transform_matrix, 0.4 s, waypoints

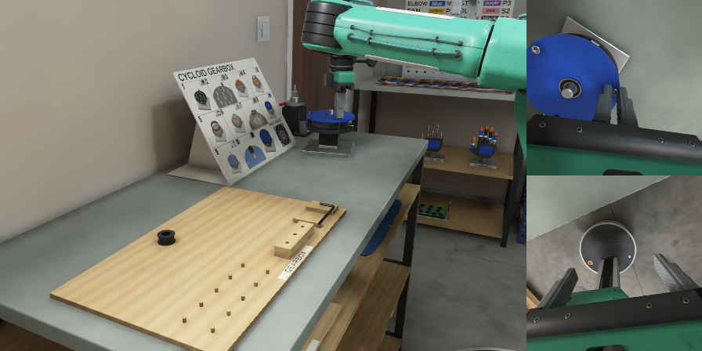R 347 -140 377, 0 1 -100, 0 -100 -1, 110. L 625 -35 127, 0 1 -100, -69 72 0, 9. Base. Camera -23 1126 403, 59 -74 -33, -78 -62 0
right matrix: 1.000 -0.001 -0.002 0.347 -0.001 -1.000 0.012 -0.140 -0.002 -0.012 -1.000 0.377; gripper: 0.110
left matrix: -0.721 -0.692 0.003 0.625 -0.692 0.721 0.005 -0.035 -0.006 0.002 -1.000 0.127; gripper: 0.009
base: 0.000 0.000 0.000

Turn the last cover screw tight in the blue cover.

left matrix: -0.982 0.186 -0.003 0.623 0.186 0.982 0.005 -0.035 0.004 0.004 -1.000 0.126; gripper: 0.000
